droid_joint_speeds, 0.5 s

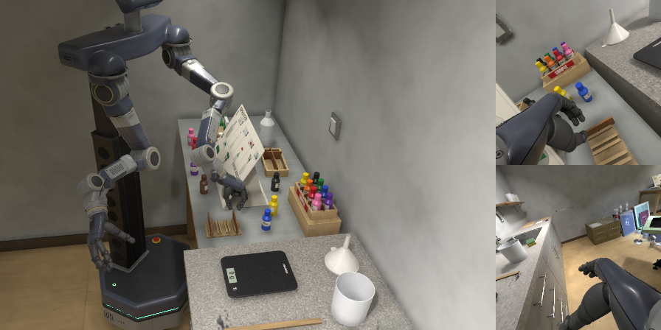R joints -14 18 98 101 29 -60 6, 358 -561 140, 76 7 -64, 9 -100 0, 96, tips 15 -12 123, 21 106 124, 4 106 125, -13 107 122, -28 104 102. L joints -25 72 -100 43 46 -79 122, 538 -138 91, 9 -11 -99, -80 -60 0, 15, tips 15 -32 125, 23 -62 125, 6 -62 125, -10 -40 66, -22 -39 59. Torso joints 726. Base. Camera 1037 -1272 1067, -32 78 -54, 91 41 6

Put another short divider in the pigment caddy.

[0.00, 0.00, 0.00, 0.00, 0.00, 0.00, 0.00, 0.00, 0.000, 0.000, 0.000, 0.000, 0.000, 0.000, 0.000, 0.000, 0.000, 0.000, 0.000, 0.000, 0.000, 0.000, 0.000, -0.02, -0.03, -0.03, -0.04, 0.00, 0.05, 0.02, 0.84, 0.000, 0.000, 0.000, 0.000, 0.000, 0.000, 0.000, 0.000, 0.000, 0.000, 0.000, 0.000, 0.000, 0.000, 0.000, -0.001, 0.000, 0.000, 0.000]
